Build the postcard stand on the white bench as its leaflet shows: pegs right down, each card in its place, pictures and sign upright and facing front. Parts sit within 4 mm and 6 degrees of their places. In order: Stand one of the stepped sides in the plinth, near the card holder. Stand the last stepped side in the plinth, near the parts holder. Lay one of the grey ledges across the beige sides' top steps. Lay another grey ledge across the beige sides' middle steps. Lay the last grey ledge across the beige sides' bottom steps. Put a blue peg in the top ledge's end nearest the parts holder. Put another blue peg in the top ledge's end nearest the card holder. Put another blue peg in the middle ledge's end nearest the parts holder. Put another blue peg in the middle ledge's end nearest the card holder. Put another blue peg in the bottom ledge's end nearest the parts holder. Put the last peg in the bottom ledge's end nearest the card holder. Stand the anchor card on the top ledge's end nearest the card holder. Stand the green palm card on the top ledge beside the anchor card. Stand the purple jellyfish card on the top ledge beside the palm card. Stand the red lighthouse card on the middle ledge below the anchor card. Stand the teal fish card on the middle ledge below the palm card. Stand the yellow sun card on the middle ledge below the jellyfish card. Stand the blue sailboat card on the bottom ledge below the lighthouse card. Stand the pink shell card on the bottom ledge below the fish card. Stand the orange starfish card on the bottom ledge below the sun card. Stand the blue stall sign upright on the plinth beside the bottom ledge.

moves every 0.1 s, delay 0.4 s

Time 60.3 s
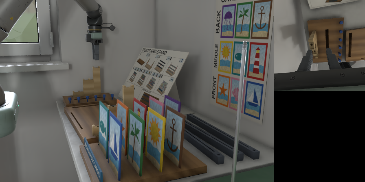C513 R453536585500600500536500407034e421449506

hold
R500509500
R500519500
R500524500
R499524500
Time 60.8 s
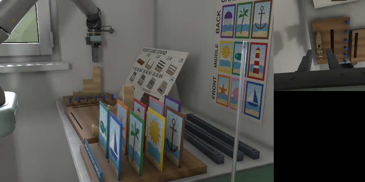C513 R452539587500600500535500406034e422450507

R500524500e507508504
R500524500e508509504
R500521500
R500517501
R500510500
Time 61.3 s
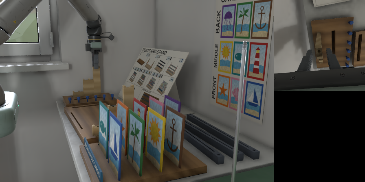C513 R452550587500600500536500407034e424453510

hold
hold
hold
R500500500500500499466
hold
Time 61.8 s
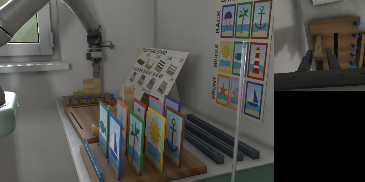C513 R452559587500600500535500406034e426456512

hold
hold
R500498500
R500489500
R500479498
